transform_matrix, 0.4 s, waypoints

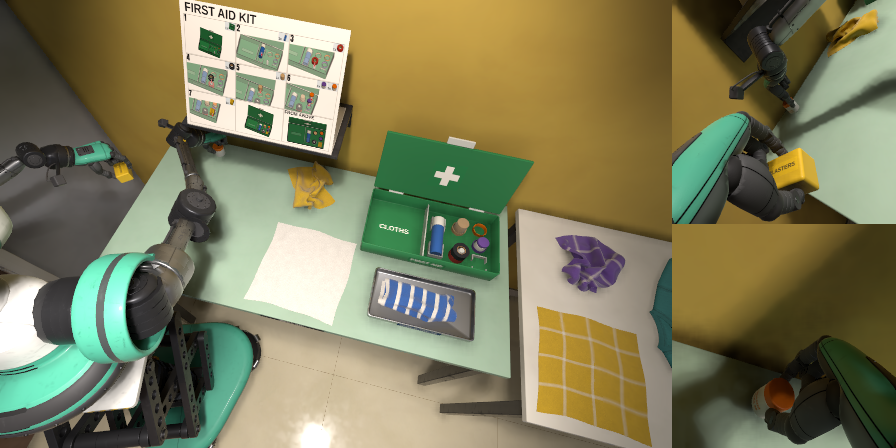R 733 -226 44, 11 -8 -99, 79 -60 14, 20, tips 16 22 124, 15 69 125, 6 45 62, -10 42 56, -22 42 51. L 563 37 135, 15 -22 -96, -50 82 -27, 24, tips 15 -18 125, 15 -70 125, 6 -45 62, -10 -43 56, -22 -42 51. Base. Camera -160 -534 1019, 48 -9 -87, -9 -99 5
right matrix: 0.602 0.790 0.114 0.733 0.798 -0.597 -0.076 -0.226 0.008 0.137 -0.991 0.044; gripper: 0.020; thumb: 0.016 0.022 0.124; index: 0.015 0.069 0.125; middle: 0.006 0.045 0.062; ring: -0.010 0.042 0.056; little: -0.022 0.042 0.051
left matrix: -0.851 -0.503 0.148 0.563 -0.524 0.822 -0.222 0.037 -0.010 -0.267 -0.964 0.135; gripper: 0.024; thumb: 0.015 -0.018 0.125; index: 0.015 -0.070 0.125; middle: 0.006 -0.045 0.062; ring: -0.010 -0.043 0.056; little: -0.022 -0.042 0.051
base: 0.000 0.000 0.000

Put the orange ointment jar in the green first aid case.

right matrix: 0.601 0.791 0.112 0.700 0.799 -0.596 -0.083 -0.214 0.001 0.140 -0.990 0.066; gripper: 0.004; thumb: 0.017 0.038 0.120; index: 0.017 0.053 0.121; ring: -0.010 0.043 0.056; little: -0.021 0.041 0.051
left matrix: -0.851 -0.503 0.148 0.563 -0.524 0.822 -0.222 0.037 -0.010 -0.267 -0.964 0.136; gripper: 0.009; thumb: 0.016 -0.034 0.122; index: 0.017 -0.054 0.121; middle: 0.006 -0.044 0.063
